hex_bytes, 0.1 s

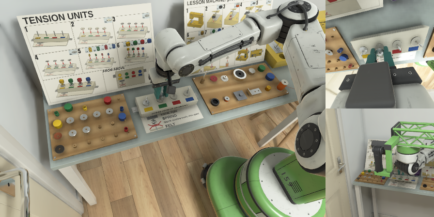R 71 642 486, 0 100 0, 94 0 34, 24. Base. Camera 704, 10 83 54, 99 -12 0

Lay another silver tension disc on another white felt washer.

7FC80284B800800800CF2800800800
